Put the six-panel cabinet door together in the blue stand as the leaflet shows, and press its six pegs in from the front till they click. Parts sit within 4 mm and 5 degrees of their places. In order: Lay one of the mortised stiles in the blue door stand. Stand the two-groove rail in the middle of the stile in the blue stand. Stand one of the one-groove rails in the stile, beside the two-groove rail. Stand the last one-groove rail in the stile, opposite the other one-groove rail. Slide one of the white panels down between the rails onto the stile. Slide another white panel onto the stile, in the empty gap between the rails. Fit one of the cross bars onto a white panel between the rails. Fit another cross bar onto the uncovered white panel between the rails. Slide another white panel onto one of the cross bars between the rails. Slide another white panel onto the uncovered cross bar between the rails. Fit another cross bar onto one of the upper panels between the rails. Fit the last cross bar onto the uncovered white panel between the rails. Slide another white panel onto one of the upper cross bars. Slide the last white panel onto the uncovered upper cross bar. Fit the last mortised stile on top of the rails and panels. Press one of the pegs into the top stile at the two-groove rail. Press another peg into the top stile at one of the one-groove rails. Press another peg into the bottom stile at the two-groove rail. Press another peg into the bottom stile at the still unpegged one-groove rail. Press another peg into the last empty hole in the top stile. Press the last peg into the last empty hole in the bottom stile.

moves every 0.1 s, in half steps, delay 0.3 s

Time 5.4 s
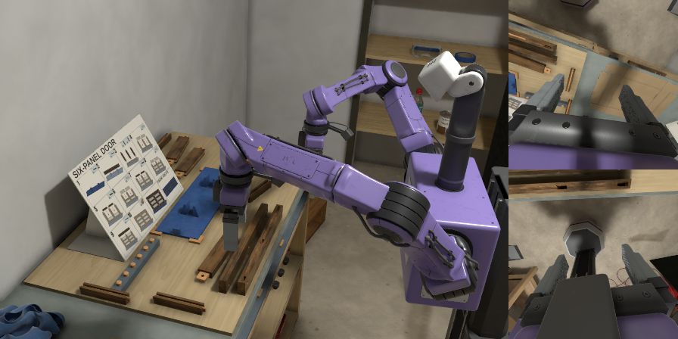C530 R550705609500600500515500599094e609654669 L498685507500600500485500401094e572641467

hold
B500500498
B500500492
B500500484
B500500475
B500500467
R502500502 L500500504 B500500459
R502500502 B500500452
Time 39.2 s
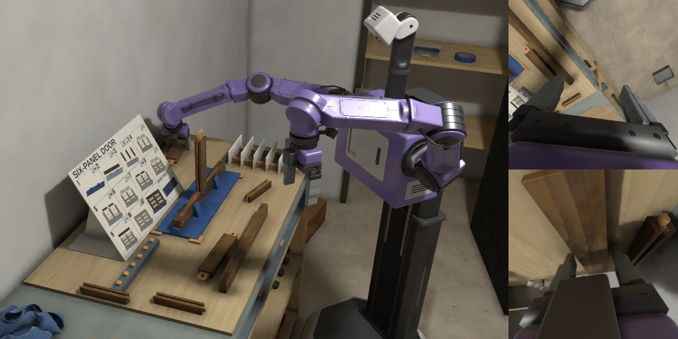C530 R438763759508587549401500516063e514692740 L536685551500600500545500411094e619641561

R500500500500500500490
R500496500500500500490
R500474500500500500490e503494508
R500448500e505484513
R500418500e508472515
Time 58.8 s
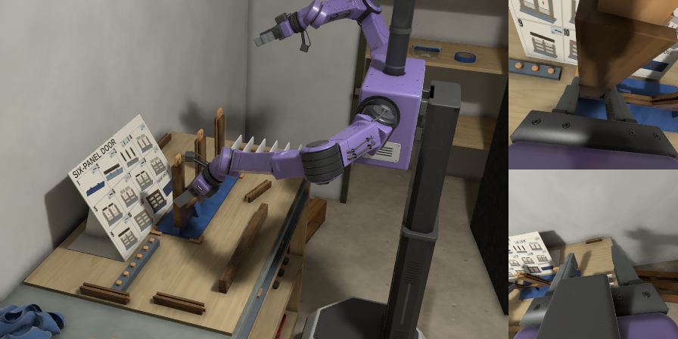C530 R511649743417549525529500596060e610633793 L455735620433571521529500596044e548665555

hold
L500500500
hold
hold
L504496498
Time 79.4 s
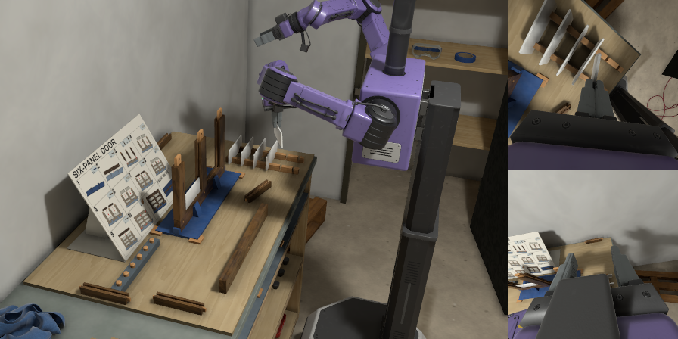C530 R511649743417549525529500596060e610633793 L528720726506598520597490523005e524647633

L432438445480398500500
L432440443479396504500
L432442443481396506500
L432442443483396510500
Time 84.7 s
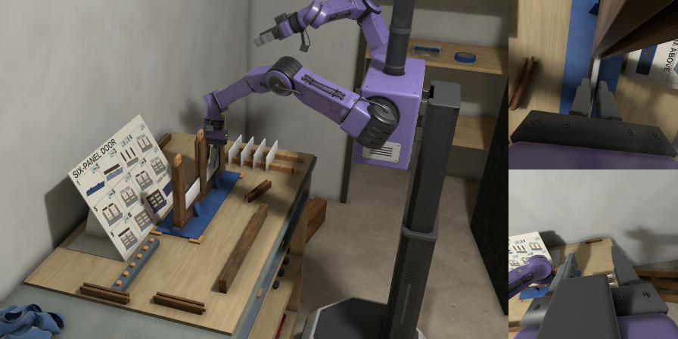C530 R511649743417549525529500596060e610632793 L472741679491596473404499529016e529645645

L502464498
L515450496
L536450488
L563464479
L587480466500498500500
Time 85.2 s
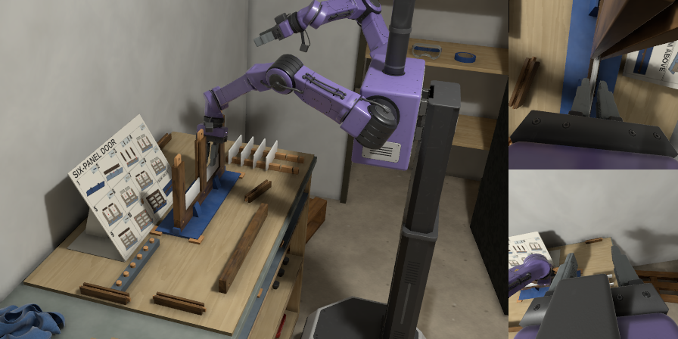C530 R511649743417549525529500596060e610632793 L472737679490596473404499529016e530643644

L589496444502486504500
L573502414507466511500
L542506388512442518500
L509506376517420522500e528452455
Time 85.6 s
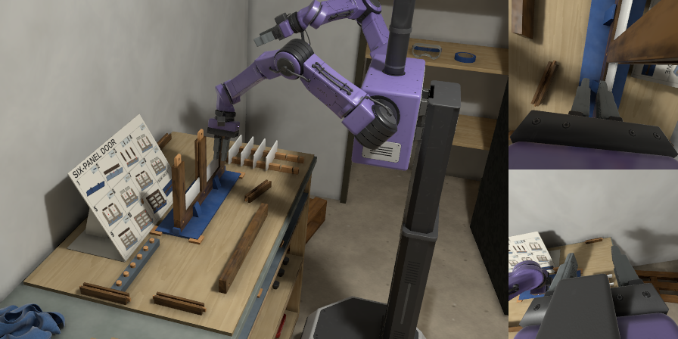C530 R511649743417549525529500596060e610632793 L483731675490596473404498528016e535631641

L487508376519406524524e519466462
L476508382521400527500e514476469
L475506392521400527500
L476506398521400525500
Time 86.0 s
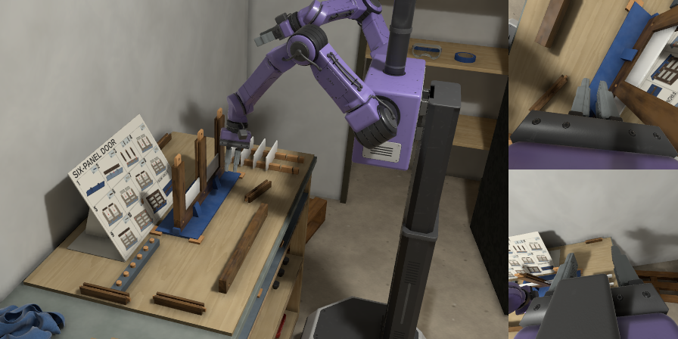C530 R511649743417549525529500596060e610633793 L490732656488596477402485490017e542619635

L475504404523400525500
L475504404523400523500
L473504408525400523500
L475506410526400519500
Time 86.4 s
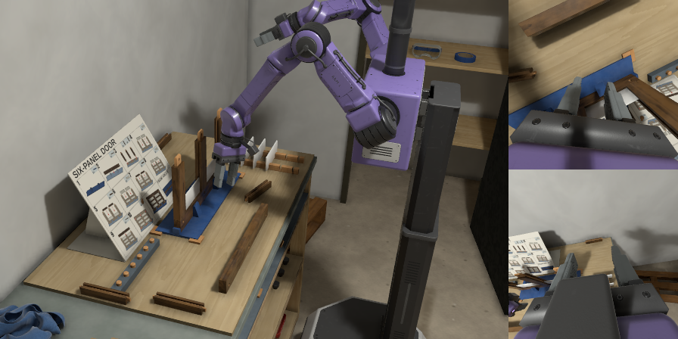C530 R511649743417549525529500596060e610633793 L486733636485597482431477432040e544615630

L474506414526400519500
L474506414528400518500
L474504414528402518500
L474504414528402516500
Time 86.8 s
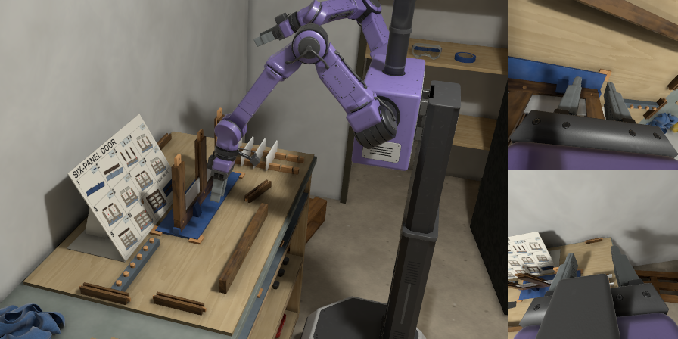C530 R511649743417549525529500596060e610633793 L481734619482597487489485402040e543615625

L474506414529400514500
L472506416531400512500
L472506414533400510500
L472506414533402510500
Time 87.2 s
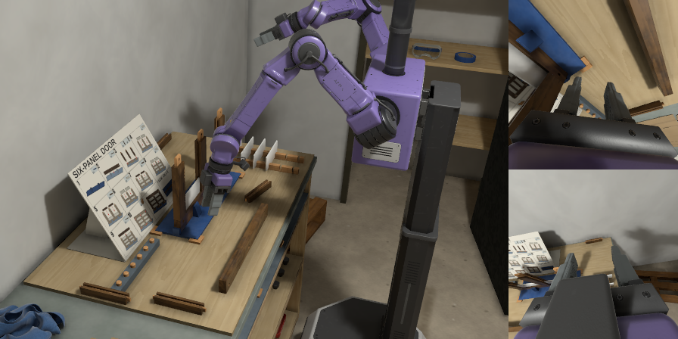C530 R511649743417549525529500596060e610633793 L476735604478597492551504414040e541616617

L472506412533402508500
L472508412533402508500
L471506410535400506500
L471508406536400504500
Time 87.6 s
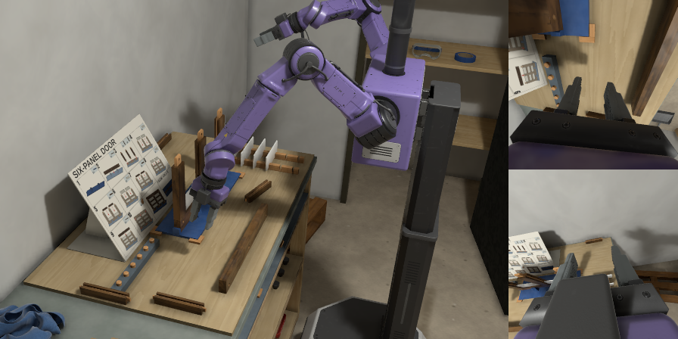C530 R511649743417549525529500596060e610633793 L471737588475597497591522464040e538619607

L469508404536402502500
L468510399536404502500
L465514393538404501500
L463520387538404499500
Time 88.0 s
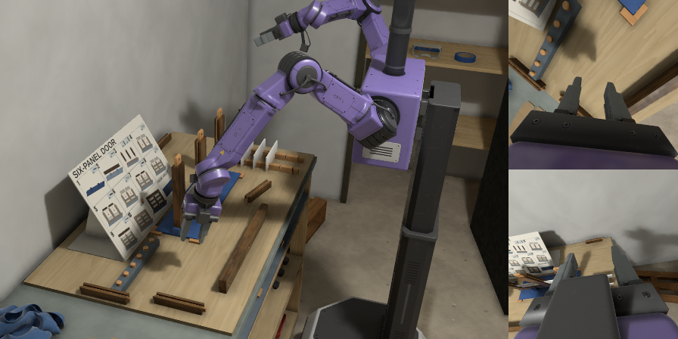C530 R511649743417549525529500596060e610633793 L466738571472596503592526530040e535625598

L465534389536412498500
L468552397529426497500
L477562421520448498500
L486562452510472501500
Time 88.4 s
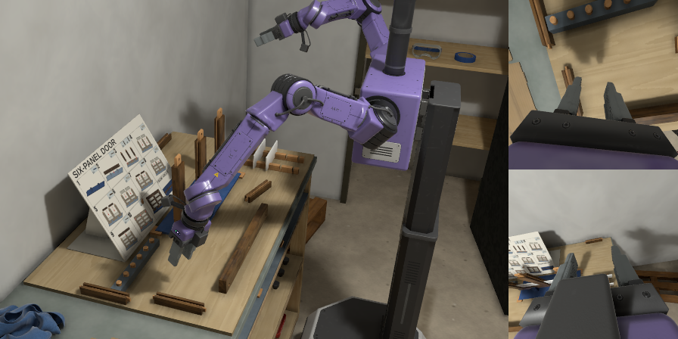C530 R511649743417549525529500596060e610633793 L460741552470595508557511581040e531636588

L492546479504490502500
L497526496500498502500
L500508502
hold
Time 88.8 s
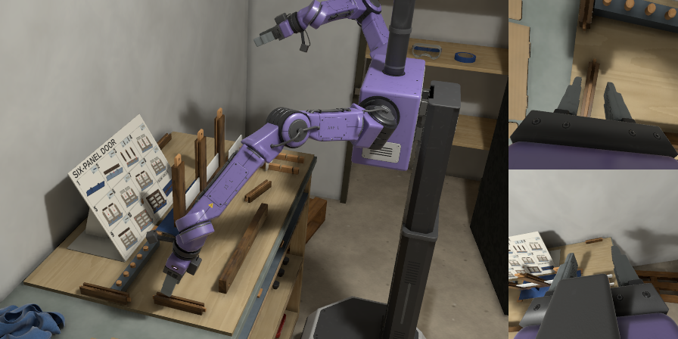C530 R511649743417549525529500596060e610633793 L456752538468594510530500595040e529654579

hold
hold
hold
hold
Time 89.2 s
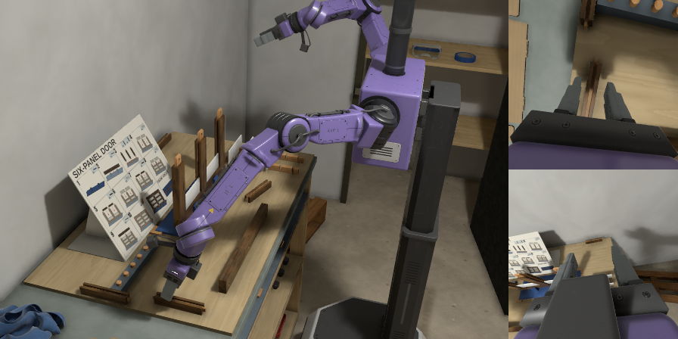C530 R511649743417549525529500596060e610633793 L456754538467594510529500596040e528657578

L500498502
hold
hold
L500500502
hold
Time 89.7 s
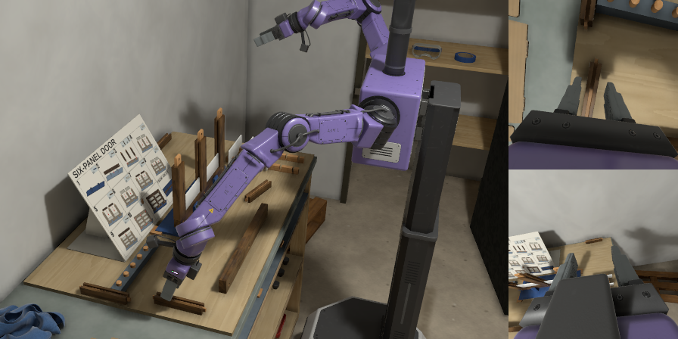C530 R511649743417549525529500596060e610633793 L456754538467594510529500596040e528657578

hold
L500520498
L500538498
L502546498
L500538500
L502522498
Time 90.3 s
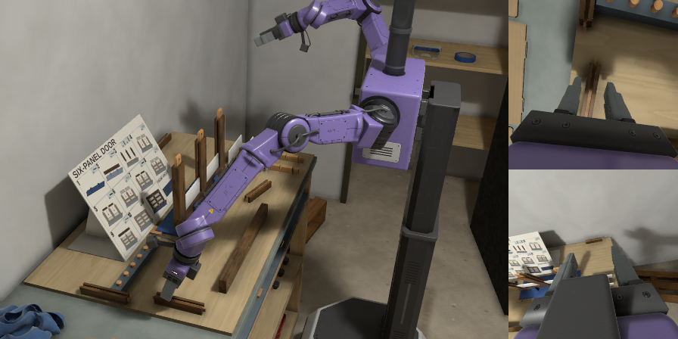C530 R511649743417549525529500596060e610633793 L456755538467594510530500596040e528657578

hold
hold
L500498502500500500460
hold
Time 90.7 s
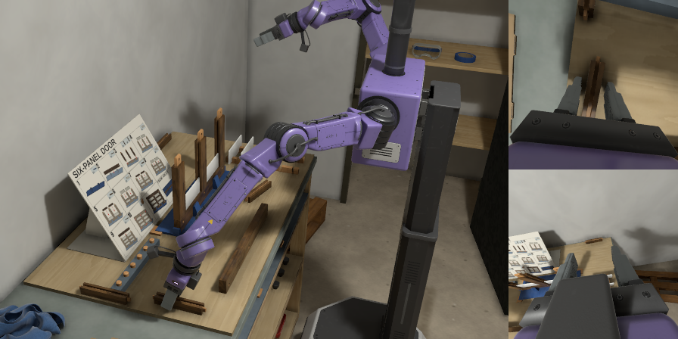C530 R511649743417549525529500596060e610633793 L456762538468594510529500596040e528663577

hold
hold
L500496500
L500478500
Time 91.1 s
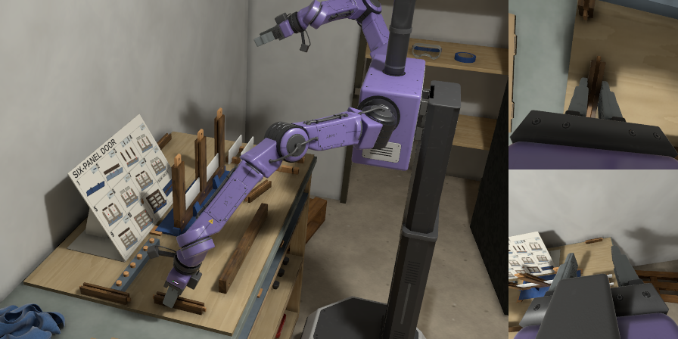C530 R511649743417549525529500596060e610633793 L456762538467594510529500596021e528663577

L500458500
L500446500
L502450500
L502468500
L500484500
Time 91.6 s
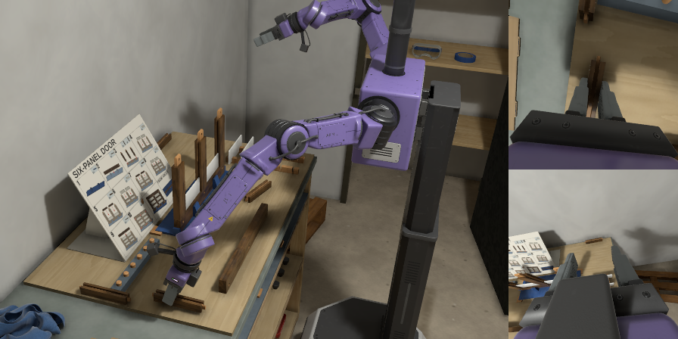C530 R511649743417549525529500596060e610633793 L456758538467594510529500596021e528660578

hold
hold
hold
L512474503500502500500
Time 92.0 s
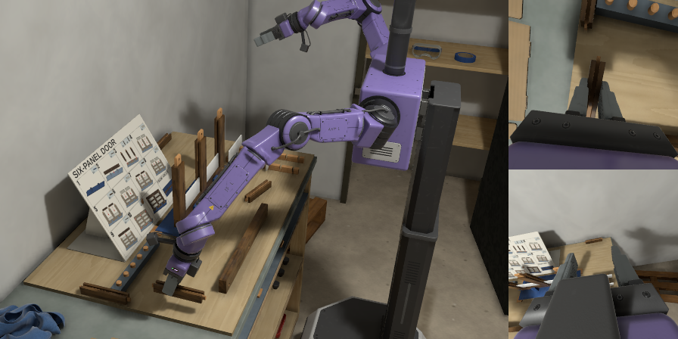C530 R511649743417549525529500596060e610633793 L456751538467594510529500596021e529655578

L523448513502506500500
L535428547508516499500
L542426584515526496500
L536432615517534494500
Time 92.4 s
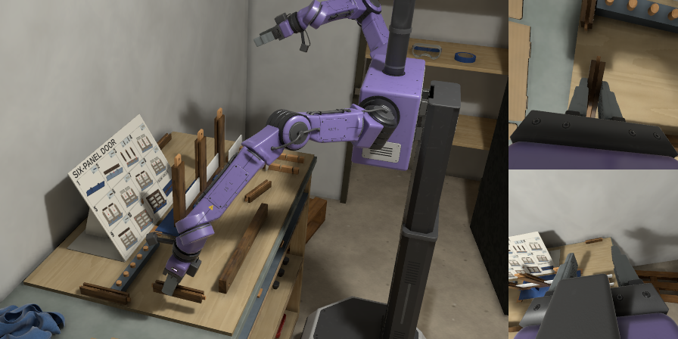C530 R511649743417549525529500596060e610633793 L457751538468594510530500595021e529654578

L528440630519540494500
L520446637519544494500
L515446639517546496500
L513444639515548496500
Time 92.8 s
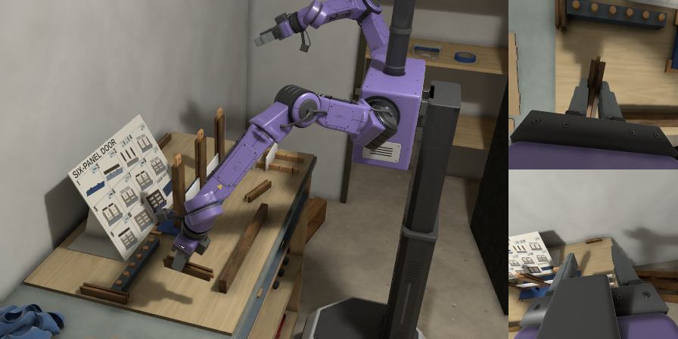C530 R511649743417549525529500596060e610633793 L463738550470593520542494591021e534638580

L514440637514550498500
L514436637512554499500e510466537
L514434633510554501500e509466539
L515430629508556503500e511466544
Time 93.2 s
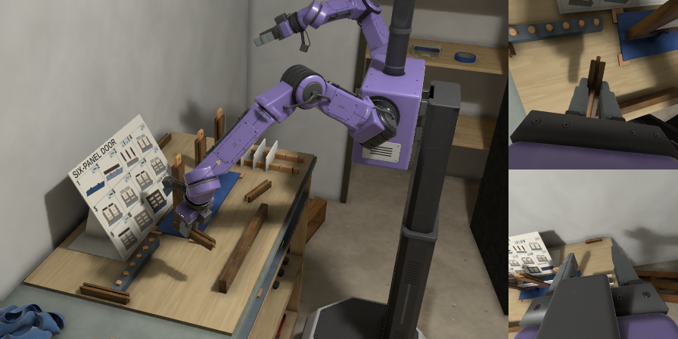C530 R511649743417549525529500596060e610633793 L465728575480591536565484575021e537628586

L517426625505558505500e513468540
L516420621501560506500
L516418619499560508500
L512414614497560512500
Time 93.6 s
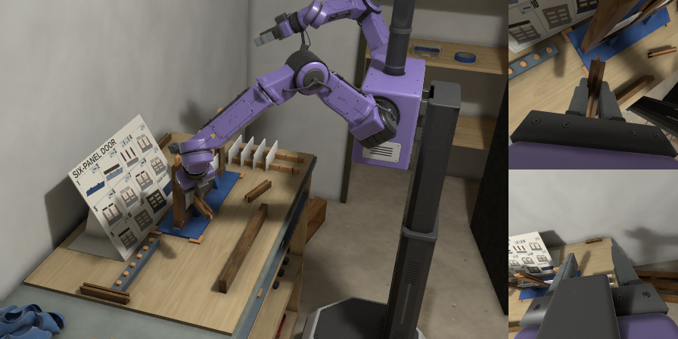C530 R511649743417549525529500596060e610632793 L468716599493589546586481548021e539622593

L507414612494560513500
L497412608490560517500
L487420607488556517500
L468452601490546517500
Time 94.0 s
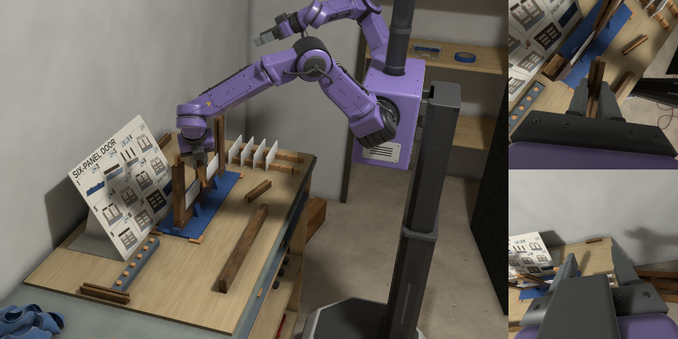C530 R511649743417549525529500596060e610632793 L470702620506589545598486514021e542616601

L453492589492532513500
L457528559495518509500
L470542531
L487534508500502502500
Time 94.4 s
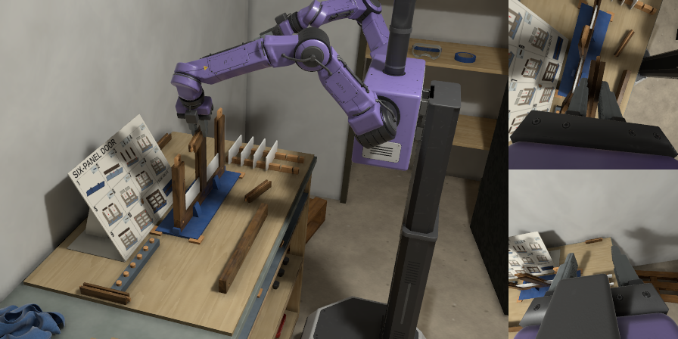C530 R511649743417549525529500596060e610632793 L468688640511593536598497479021e542614612

hold
hold
hold
hold
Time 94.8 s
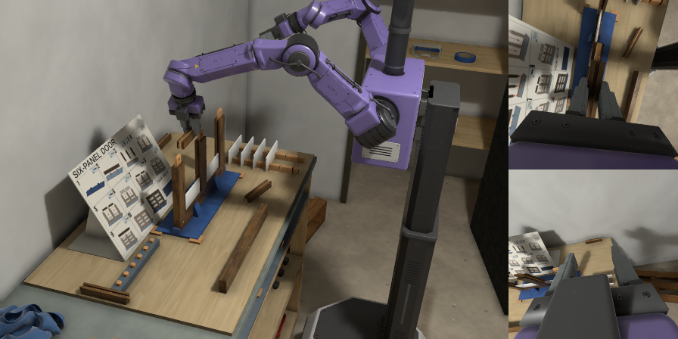C530 R510650743417550525529500596060e610633793 L462693648510594532596499471021e537620617

L498504500
L500508498498500502500
L500518498494500503500
L502526498489500505500
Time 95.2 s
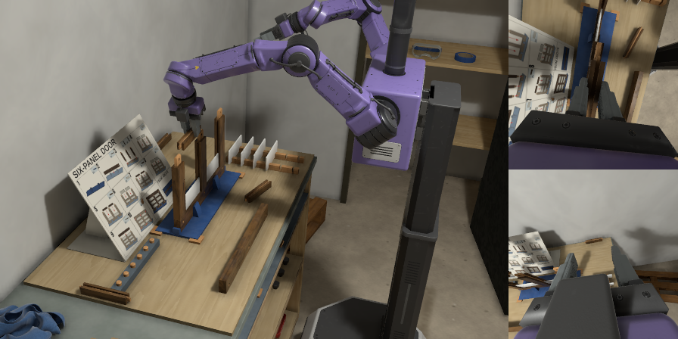C530 R511649743417549525529500596060e610632793 L462694648510594533596500471021e536620617

L500532498487500505500
L500530498490500503500
L498526498
L500522498
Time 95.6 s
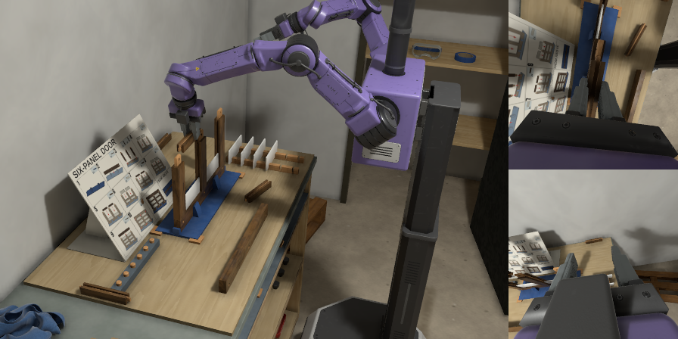C530 R511649743417549525529500596060e610633793 L462696647509595530596500471021e536620619

L502516502
L503508506
L501510506
L502516502504500500500
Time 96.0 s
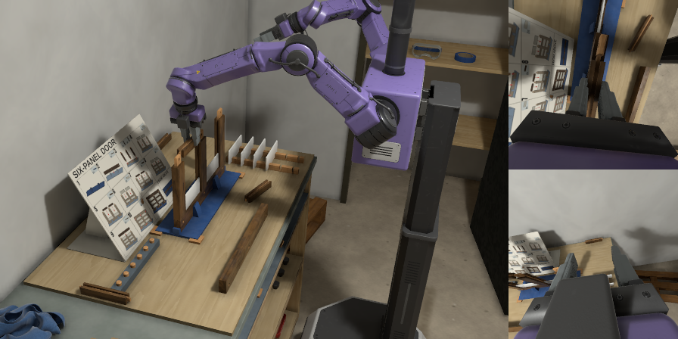C530 R511649743417549525529500596060e610632793 L462702647508596525596500471021e536621621

L500530498508500497500
L498544496513498495500
L498568496511500495500
L498586498506500499500
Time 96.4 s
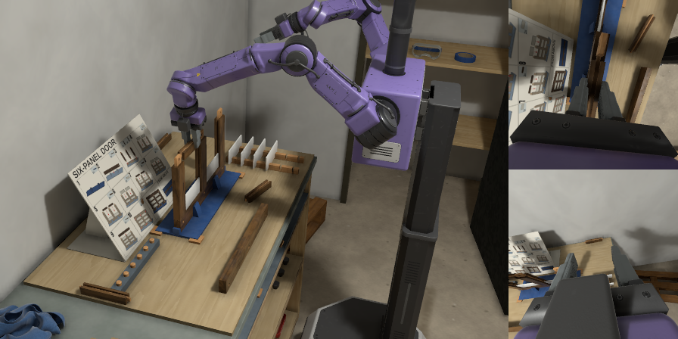C530 R511649743417549525529500596060e610632793 L462704648508596526596500471021e535622621

L500600500
L500602502
L502592500
L500576500
